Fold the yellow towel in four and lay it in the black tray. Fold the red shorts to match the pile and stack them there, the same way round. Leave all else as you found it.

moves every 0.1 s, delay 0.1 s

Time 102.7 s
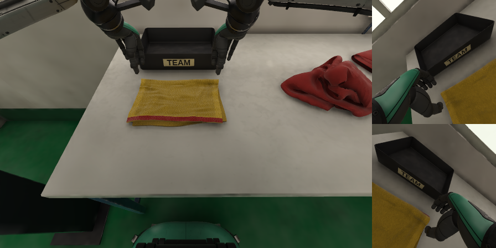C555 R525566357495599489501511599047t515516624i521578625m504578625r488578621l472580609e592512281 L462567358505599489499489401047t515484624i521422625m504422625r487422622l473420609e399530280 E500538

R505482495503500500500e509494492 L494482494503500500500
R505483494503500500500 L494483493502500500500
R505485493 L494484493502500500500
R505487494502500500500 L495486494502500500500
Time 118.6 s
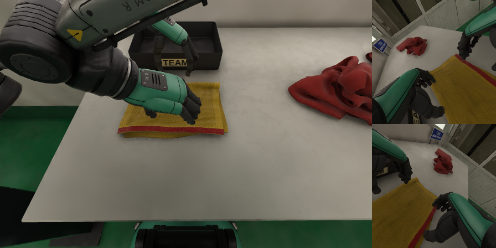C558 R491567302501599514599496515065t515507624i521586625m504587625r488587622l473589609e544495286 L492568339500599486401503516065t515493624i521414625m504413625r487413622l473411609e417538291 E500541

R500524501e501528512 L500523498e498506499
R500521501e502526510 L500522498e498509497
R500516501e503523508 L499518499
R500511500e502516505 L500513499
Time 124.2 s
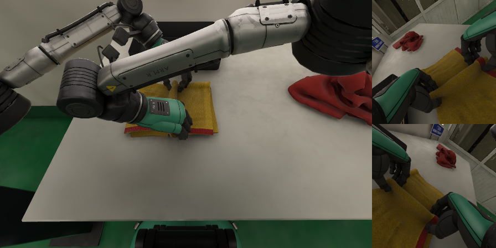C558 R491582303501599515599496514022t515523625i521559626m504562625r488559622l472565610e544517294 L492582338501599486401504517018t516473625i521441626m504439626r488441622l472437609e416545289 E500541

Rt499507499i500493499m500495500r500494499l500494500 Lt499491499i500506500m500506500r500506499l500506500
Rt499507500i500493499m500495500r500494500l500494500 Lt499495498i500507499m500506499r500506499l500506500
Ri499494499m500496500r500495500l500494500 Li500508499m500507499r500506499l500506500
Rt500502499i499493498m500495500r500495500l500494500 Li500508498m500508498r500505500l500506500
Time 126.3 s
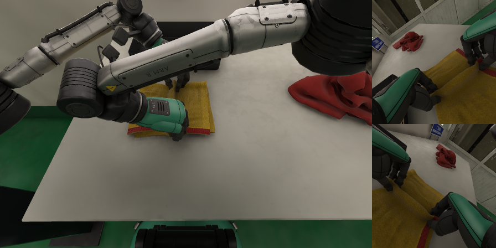C558 R491582303502599515599496514006t516531625i522552626m503552625r487547622l472549610e544517294 L492581338501599486402504517006t515468625i521448626m504447626r487452622l472451609e416545289 E500541

hold
hold
L500504501
hold
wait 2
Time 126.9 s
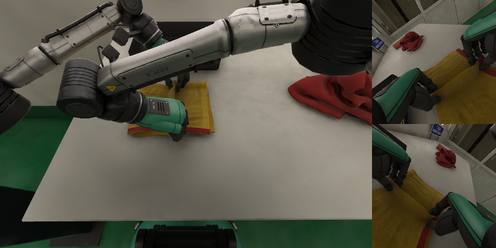C558 R491582303502599515599496514006t516531625i522552626m506552625r487547621l472549610e544517294 L492582338501599486401504517006t515468625i521448626m505447626r487452622l472451609e416545289 E500541

hold
hold
L499504501
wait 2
R500500500 L500502501
R500496500 L500498501
R500491500 L500493501
R500486500e502489498 L499487501
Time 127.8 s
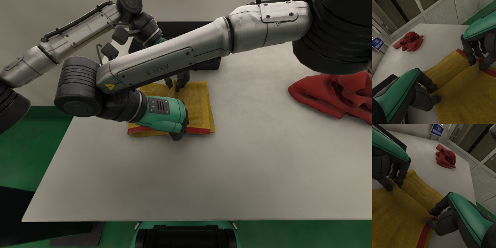C558 R491581302502599514599496514006t516531625i522552626m506553626r487547621l472549610e544516293 L492581338501599486401504517006t515468625i521448626m505447626r487452622l472451609e416545289 E500541

R500481500e503485497 L499482501i498523489
R500479499e503482496 L500479501500499500500
R500478500e502481495 L500478502
R500479500499499500500e503479494 L500479502
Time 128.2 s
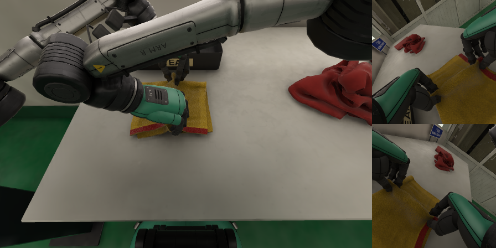C558 R491573302502599515599496514006t516531625i522552626m506552626r487547621l472549610e545511292 L492573338501599486401504516005t516468625i521448626m505447626r487452622l472451609e416542290 E500541

R500478501e502480494 L500478502500499500500
R500478500500498500500e500479492 L500479502
R501478501e499476490 L499478503500498500500
R501479502500497500500e500472487 L499479503500498500500
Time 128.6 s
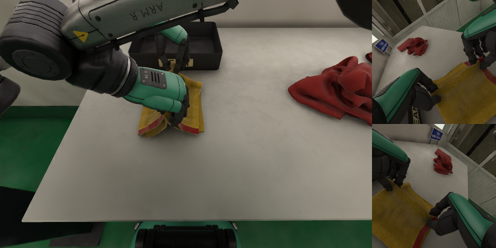C558 R491565303501599514599496516006t516531625i522552626m506552626r487547621l472549610e545503290 L492565339501599485401504515005t516468625i521448626m505447626r487452622l472451609e416538291 E500541

R501478504500497500500e500474487 L499478505500497499500
R501479504500497499500e501475486 L499479505
R502479505500498499500e500477486 L498478506500498500500
R502479506500498499500e499478485 L498479507500498500500
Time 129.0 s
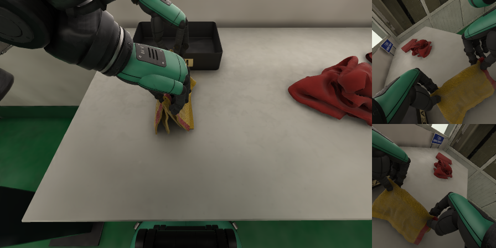C558 R491556305501599514598496520006t517531625i522552626m506552626r487547621l472549610e546492284 L491557340503599485401505512005t515468625i521448626m505447626r487452622l472451609e417535291 E500541

R502480506500498500500e500479485 L498480507500497499500
R501484505500498500500e501485489 L499483506
R501487504500498500500 L499486505501498500500
R501491503 L499491504
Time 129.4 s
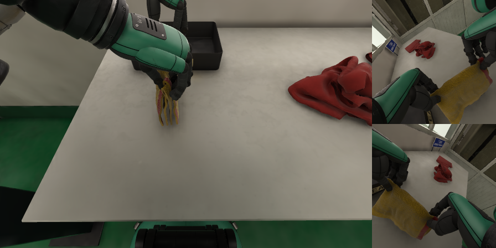C558 R492549307501599514597495522006t517531625i522552626m506552626r487547621l472549610e546484279 L491549343504599485401505509005t515468625i521448626m505447626r487452622l472451609e419531292 E500541

R501495501
L500498501500500500500
hold
hold
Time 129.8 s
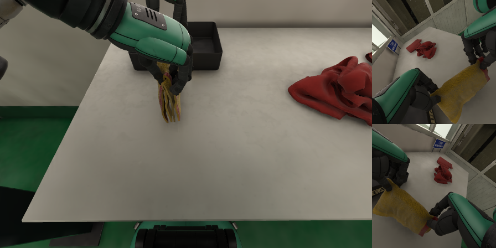C558 R492547308501599514597495523006t517531625i522552626m506552626r487547621l472549610e546483278 L490548344504599485400505508005t515468625i521448626m505447626r487452622l472451609e420529292 E500541

hold
R501498501500498499500 L499497502500498500500
R503495503500496499500 L497495503500496499500
R504492505501494499500 L495491505500494499500
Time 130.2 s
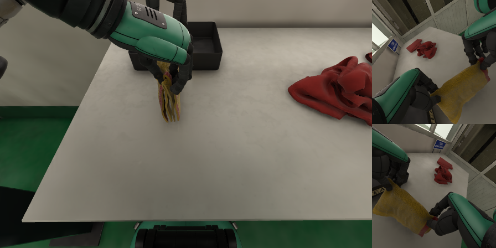C558 R492547308502599515597495524006t517531625i522552626m506552626r487547621l472549610e546483278 L490547344504599485400505506005t515468625i521448626m505447626r487452622l472451609e420529292 E500541

R505489506501492499500 L494489506501492499500
R506487509501490498500 L493487508501490498500
R507487511501488498500 L492487509500489498500
R507488512501488498500 L492488510500488498500
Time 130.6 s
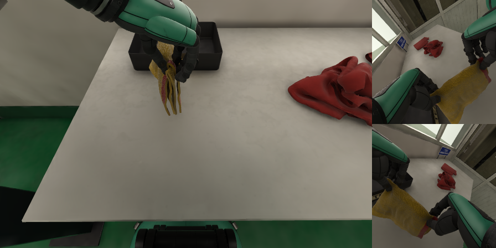C558 R494542311502599516593492535006t517531625i522552626m506552625r487547621l472549610e549482277 L488543347508599486400508495005t515468625i521448626m505447626r487452622l472451609e417528292 E500541

R507489513501488498500 L493489510501488498500
R507491514501488498500 L492491511501488498500
R507494515501488498500 L492493511501488497500
R507495516502488497500 L492495511501488497500
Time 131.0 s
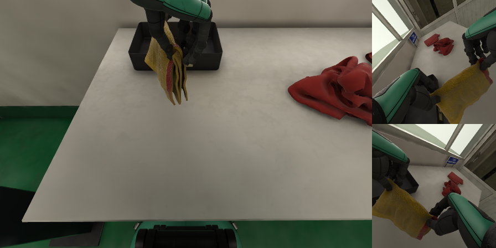C558 R497538317502598517586490550005t518531625i522552626m506552625r487547621l472549610e555481277 L485538351513598489403511478005t514468625i521448626m505447626r487451623l472451609e414527290 E500541

R507496518502488497500 L492496511501488498500e490497495
R507496518502488498500 L492495512502489498500
R507496519502488498500 L492495512502489497500m500513493
R507497520503488498500 L493496512501488497500
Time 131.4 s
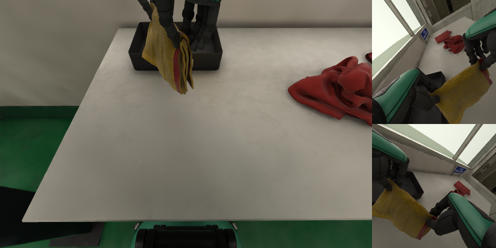C558 R500536324502598520576486563005t519531625i522552626m506551625r487547621l472549610e560481276 L482537356518598493408515463005t513467625i521448626m505446627r487451623l472451609e411526288 E500541

R507497521502488498500 L493497512501488498500
R506498522502488498500t500538482 L494497512502488498500
R506498522502488498500 L494498513502488498500t507461482
R506499522503488498500m499490495 L494498513502488497500
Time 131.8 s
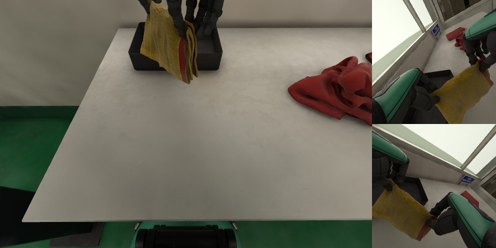C558 R502535333501597523565482574005t520531625i522552626m506551625r487547621l472549610e565482276 L480535361523597498416518449005t512467624i521448626m502447627r487451623l472451609e408526287 E500541

R506499523503488498500 L494498512502489497500
R506499523503488498500m499490495 L494499512502489498500
R506499524503488499500 L495499513502489499500
R506499525503488499500t499539482 L495499513502488499500m503514493
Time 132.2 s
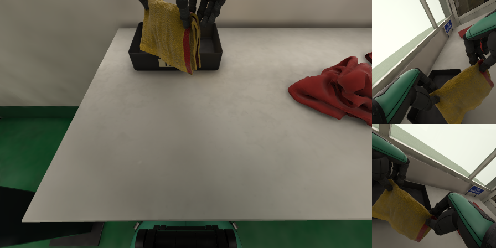C558 R504535342500597526551478583004t521531625i522552626m504550625r487547621l472549610e570484277 L478535366526597504426522437005t512467624i522448626m502446627r487450623l472451609e406527286 E500541

R506500526503488499500e511506501 L495498513503488498500
R505499527503489499500m502491495e510506501 L495498513503489498500e496497497
R505499527503489499500i497475488e510507502 L495499513502489498500e497496498
R505499527503488499500 L496499514502489498500
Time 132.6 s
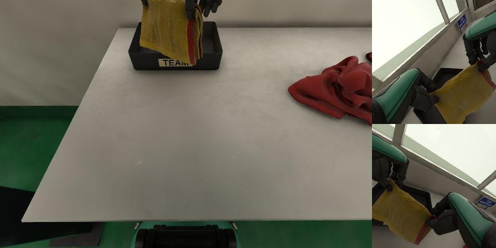C558 R506534353497596529537474589004t522532625i522553626m504549625r487547621l472549610e574486277 L476534372527596511437526426005t511467624i522448626m503446627r487450623l472451609e405526285 E500541

R505501527503488499500 L497500514502488499500
R504501528503489499500t498538482 L497499514503488499500
R504501527503489500500 L497499514503489498500
R503500527503490500500 L497500514503490498500
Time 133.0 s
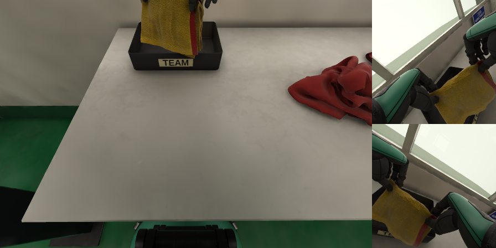C558 R507534364493595531522471593004t523532625i521553626m506549625r487547621l472549610e577490279 L475534378527595518451530418005t511467624i522448626m503445627r487450623l472451609e404525285 E500541

R503501527503491500500 L498500514502491499500
R503502528503491500500 L499501515502492500500
R503502528503492500500 L499502515502492500500
R503502528503492500500 L499502515503492500500
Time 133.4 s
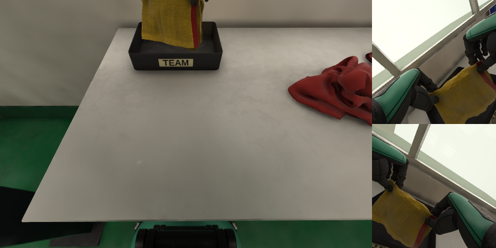C558 R508534375489594533509467594003t523532625i521553626m506549625r487547621l472549610e578494281 L474535385526594524462533414005t510466624i522448626m503445627r487450623l472451609e406525286 E500541

R502503527503492500500 L499502515503492499500
R502504527503492500500 L499502516503492499500
R501505527503492500500 L499504516503491499500
R501506526503492500500 L499504515503491499500r502508496
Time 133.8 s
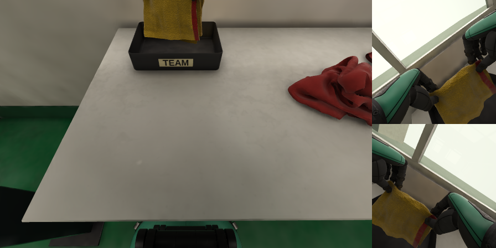C558 R509535386486593535499464593003t524533625i521553626m506548625r487547621l472549610e577499285 L473536391524592530472536411005t510466624i522448626m503445628r487450623l472451609e410525288 E500541

R502506524504492500500 L499505515502492500500e508497503
R501507522503493501500 L500506515502494500500
R501510521503495501500 L500508515502495500500
R501515520502497500500 L500514514502497499500
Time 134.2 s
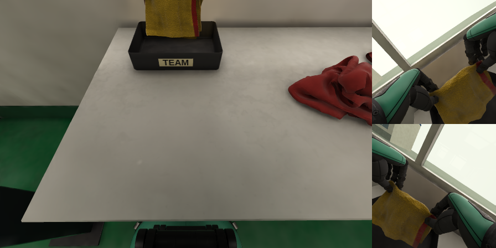C558 R509538395481591537490461592002t524533625i521553626m506548624r487547621l472549610e574504288 L473538398521591535481539410005t509466624i521448626m503445628r487451623l472451609e413524290 E500541

R501518519502498500500 L500517514502497499500
R500518516502498500500 L499519512502498500500
R500517513502498500500 L500517511502498500500
R501514509 L500513508502498500500
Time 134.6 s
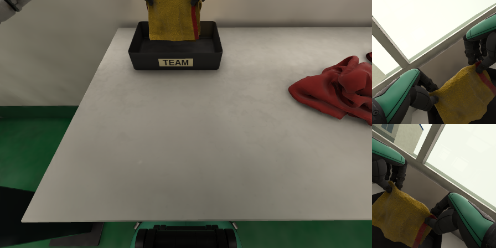C558 R509545402480590538486459590002t525533625i521553626m506548624r487547621l472549610e570510291 L473545403520590537485541410005t509466624i522448626m503445628r487451623l472451609e417527291 E500541

R501510506501499501500 L500509505
R500504503 L500504502
hold
hold
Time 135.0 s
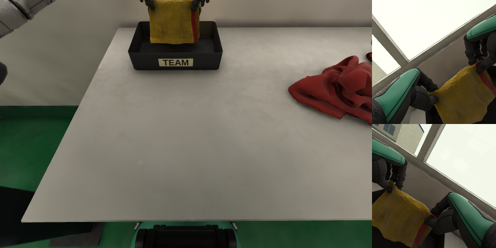C558 R509549405479590539486458590002t525533625i521553626m506548624r487547621l472549610e568514292 L473549406520590539486542410005t509466624i522448626m503445628r487451623l472451609e419529292 E500541

hold
hold
hold
hold
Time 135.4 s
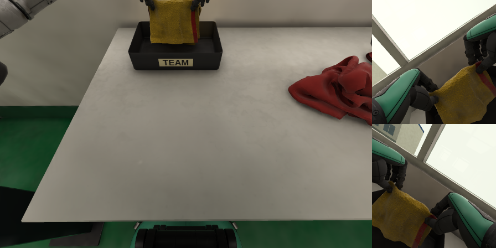C558 R509549405479590539486458590002t525533625i521553626m506548624r487547621l472549610e568514292 L473549406520590539486542410005t509466624i522448626m503445628r487451623l472451609e419529292 E500541

L499499500
hold
hold
hold
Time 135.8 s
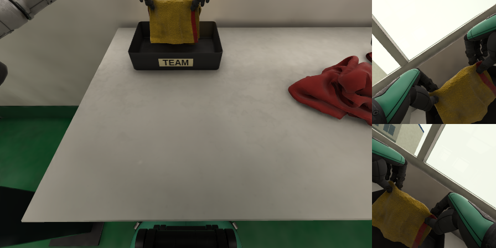C558 R509549405479590539486458590002t525533625i521553626m506548624r487547621l472549610e568514292 L473549406520590539486542410005t509466624i522448626m503445628r487451623l472451609e419529292 E500541

hold
hold
hold
hold
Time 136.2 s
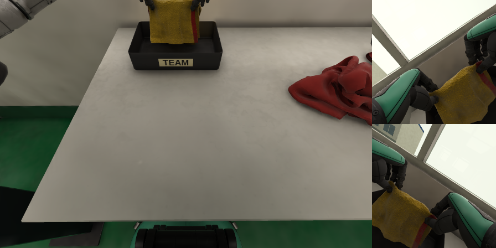C558 R509549405479590539486458590002t525533625i521553626m506548624r487547621l472549610e568514292 L473549406520590539486542410005t509466624i522448626m503445628r487451623l472451609e419529292 E500541

hold
R500500502501500500500 L500500502501500500500
R500500505502500500500 L500500505502500500500
R500500509503500500500 L500500508503500499500
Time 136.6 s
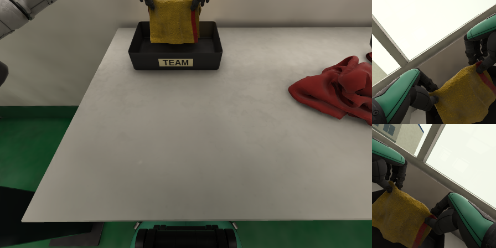C558 R509549406479589539486457589002t525533625i521553626m506548624r487547621l472549610e568514292 L473549407520590540486543411005t509466624i522448626m503445628r487451623l472451609e419529292 E500541

R501500511504500500500 L500500511504500499500
R501502513505500501500 L499502513505500499500
R501503514506500501500 L499503514506500500500
R501504514506500501500 L500504513506499499500
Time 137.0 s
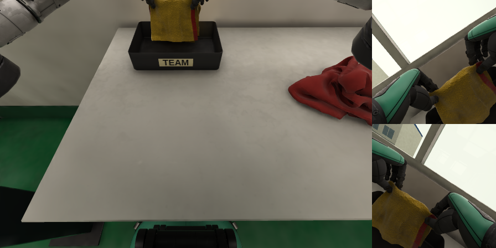C558 R509549410478587544486452587002t525533625i521553626m506548624r487547621l472549610e565517293 L473549411521587544486548413004t509466624i522448626m503445628r487451623l472451609e422530293 E500541

R500504513506500501500 L499504512506499499500
R500506512506500501500 L500506511506500499500
R500508511506500501500 L499508511506500499500i497524489
R501512509505500501500 L500511510505500500500
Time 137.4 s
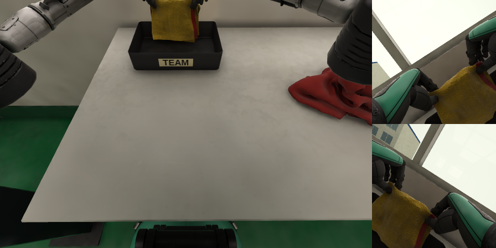C558 R509551416477583551486445583002t525534624i521553626m506548624r487547621l472549610e560521295 L473552417522583551487554417004t510466624i522448626m503445628r487452622l472451609e426532294 E500541

R500513507504500501500 L500513507504500500500
R500513501 L500513501
R500511495500500500500e506499500 L500512495
R500508490498500500500 L500507490499500500500e486502496
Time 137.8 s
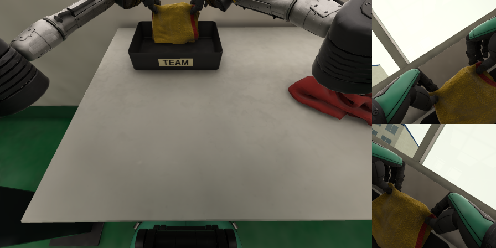C558 R509557418476581554487442580002t525534624i521553627m506548624r487547621l472549610e558525295 L473557419522581555488558419004t510466624i522448626m503445628r488452622l472451609e429536294 E500541

R501503487498501499500 L500504486497500500500
R500500485498500499500 L499501485497500500500
R500499484497500499500 L500501484497500500500
R500500483496500500500 L500500484497500500500
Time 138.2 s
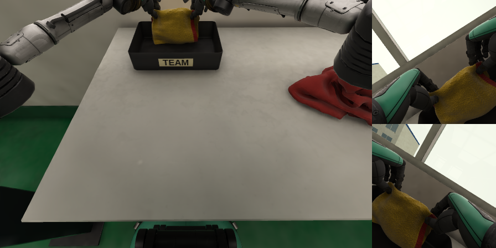C558 R509558413477582552486444582002t525534624i521553627m506548624r487547621l472549610e564523294 L473559414522582552488555418004t510466624i522448626m503445628r488452622l472451609e423536293 E500541

R500500483496500500500 L500500483496500501500
R500499484497500499500 L500500484496500501500
R500500484496500499500 L500500484496500500500
R500501484496500499500 L500501485496500500500
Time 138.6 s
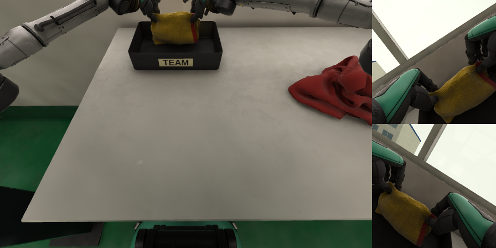C558 R509559406478585548486448585002t525534624i521553626m506548624r487547621l472549610e570520293 L473559407521585548487551415004t510466624i522449626m503445628r488452622l472451609e417537291 E500541

R500502485495500499500 L500502485495500501500
R501503485495500499500 L500503485495500501500
R500504485495499499500 L500503485495500501500
R500504486496499499500 L500504487496500500500m502516492
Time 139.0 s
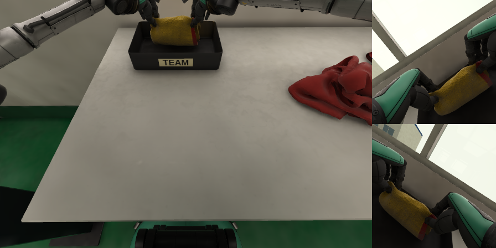C558 R509560400479588543486454588002t525533624i521553626m506548624r487547621l472549610e574518292 L473560401520588543487545412004t509466624i521449626m503445628r488452622l472451609e413537289 E500541

R500503488496500499500 L500503489496500500500
R500503491 L500502491e495496498
R500501494497500500500 L500501493498500500500
hold
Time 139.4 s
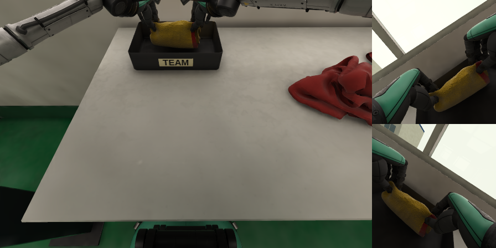C558 R509562395480590539485458590002t525533625i521553626m506548624r487547621l472549610e577516291 L473562396520590539487542410004t510466624i521449626m504445628r488453622l472451609e410537288 E500541

hold
hold
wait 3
R501501498 L500500498499500501500
R501502496498500500500 L500501496498500501500
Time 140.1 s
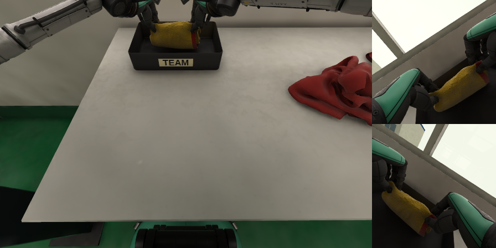C558 R509562395480591537485459590002t525533625i521553626m506548624r487547621l472549610e577516290 L473562396520590538487541410004t510466624i521449626m504445628r488453622l472451609e410536288 E500541

R501503494497500499500 L500503494497501500500
R500503492496500499500 L499504492496500500500
R499505490495500499500 L499505491495500501500
R500506490494500499500 L500506490494500501500
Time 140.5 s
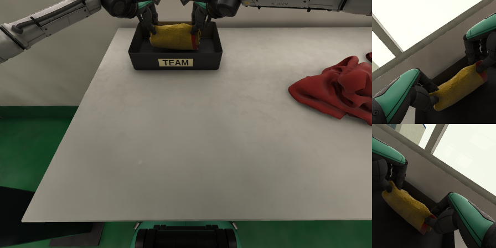C558 R509563393480592534485463592002t525533625i521553626m506548624r487547621l472549610e577516290 L473563394519592534486537408004t510467624i521449626m504445628r488453622l472451609e409536287 E500541

R500507490494500499500 L500507490493500501500
R500507490494500499500 L500507490494500501500
R500508490494500499500 L499507491494500501500
R500508491494500499500 L499508491494500501500
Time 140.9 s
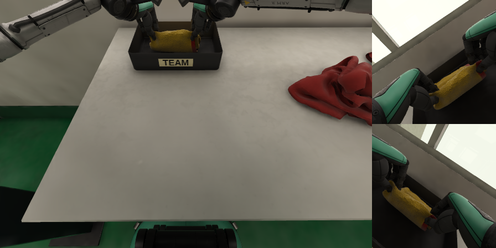C558 R509566389481595527485470594002t525533625i521553626m506548624r487547621l472549610e578515290 L473566390518595527486529405004t510467624i521450626m504445628r488453622l472451609e408536287 E500541

R500508491493500499500 L499508492494500501500
R500508492493500499500 L500509492494500501500
R500509493494500499500e497499501 L500509492494500501500t510461482
R500510493494500498500e496499501 L500509492493500501500
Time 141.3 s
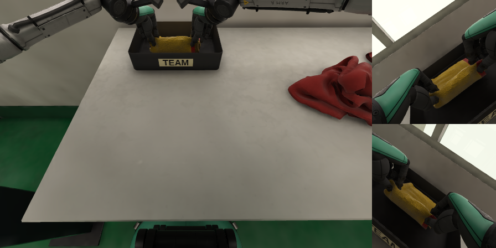C558 R509570385482597518484479596002t525533625i521552626m506548624r487547621l472549610e578515290 L473570386517597519485521403004t510467624i521450626m504446628r488453622l472451609e408536287 E500541

R500509493494500498500e497501501 L500509493493500501500
R500509493494500499500e498502501 L500509494494500501500
R501510494494500499500 L500510494495500501500
R501509495495500499500 L500509495495500500500
